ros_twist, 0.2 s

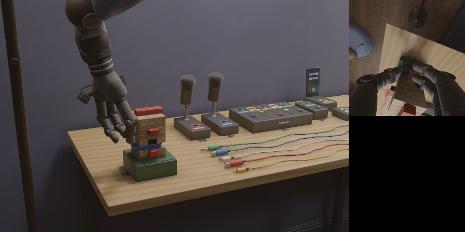R 668 -760 129, -26 -6 -96, 52 -85 -9, 28, tips 0 -26 177, 15 24 178, -15 25 178. Base. Camera 678 307 532, -13 -94 -31, -99 13 0

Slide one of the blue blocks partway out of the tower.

twist: {linear: {x: -0.007, y: -0.003, z: -0.064}, angular: {x: 0.00, y: 0.00, z: 0.00}}
gripper: {position: 0.028}
thumb: {thumb_x: 0.000, thumb_y: 0.000, thumb_z: 0.000}
index: {index_x: 0.000, index_y: 0.000, index_z: 0.000}
middle: {middle_x: 0.000, middle_y: 0.000, middle_z: 0.000}
cmd_vel: {linear: {x: 0.000, y: 0.000}, angular: {z: 0.00}}
